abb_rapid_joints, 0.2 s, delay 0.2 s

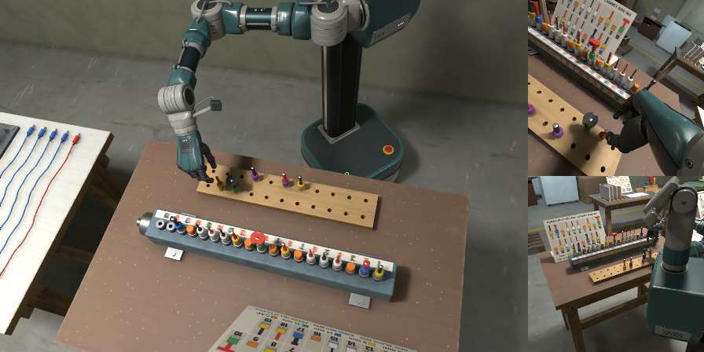R joints 90 135 -85 98 104 -58 0, 199 -642 913, 14 19 -97, 82 -58 1, 15, tips 15 26 124, 15 69 125, 6 43 74, -10 40 66, -21 39 59. Torso joints 571. Base. Camera 808 -673 1874, -47 13 -87, 49 86 -13
MoveAbsJ [90.5,134.7,-85.0,98.1,104.0,-58.1,0.0], vmax, fine, tool0;
g_MoveTo 15.2;
Set_thumb [15.2,25.6,124.0];
Set_index [15.1,68.5,125.2];
Set_middle [6.4,43.2,73.7];
Set_ring [-10.2,40.3,65.9];
Set_little [-21.5,39.0,59.4];
Set_torso [570.8];
Set_base [0.0,0.0,0.0];

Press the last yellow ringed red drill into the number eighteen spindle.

MoveAbsJ [90.9,135.7,-86.8,99.5,103.8,-56.9,0.1], vmax, fine, tool0;
g_MoveTo 14.9;
Set_thumb [15.1,25.8,124.0];
Set_index [14.9,67.4,125.1];
Set_middle [6.3,43.6,74.0];
Set_ring [-10.2,39.9,66.2];
Set_little [-21.2,39.1,59.4];
